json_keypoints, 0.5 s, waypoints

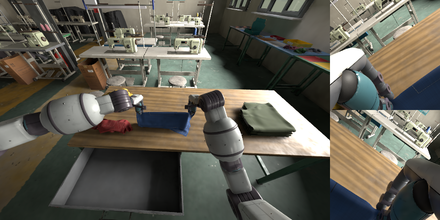R 689 -170 958, 13 1 -99, 99 3 13, 0, tips 22 43 153, 31 61 154, 5 61 153. L 690 162 958, 14 0 -99, -99 7 -14, 0, tips 21 -46 154, 31 -62 155, 5 -62 153. Base. Head 0 45. Camera 183 0 1471, 71 0 -71, 0 -100 0
{"right": {"points": [673.2, -171.1, 1076.6, 679.3, -170.7, 956.4, 699.1, -170.0, 959.0], "thumb": [21.9, 43.1, 152.8], "index": [30.6, 60.9, 154.3], "middle": [5.0, 60.6, 152.7]}, "left": {"points": [673.2, 162.1, 1076.5, 679.9, 162.7, 956.3, 699.7, 161.3, 959.0], "thumb": [20.7, -45.7, 153.6], "index": [30.9, -62.0, 154.8], "middle": [5.1, -62.0, 153.1]}, "base": [0.0, 0.0, 0.000], "head": [0.000, 0.786]}

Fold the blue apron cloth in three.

{"right": {"points": [669.3, -172.4, 1113.8, 679.9, -171.8, 993.9, 699.6, -170.4, 997.3], "thumb": [25.9, 80.1, 136.6], "index": [27.7, 37.4, 142.0], "middle": [7.1, 52.0, 147.6]}, "left": {"points": [668.9, 162.8, 1114.6, 680.1, 163.1, 994.7, 699.9, 161.0, 998.2], "thumb": [26.1, -84.3, 135.9], "index": [27.6, -36.1, 142.0], "middle": [6.6, -51.7, 147.5]}, "base": [-0.1, 0.0, 0.000]}
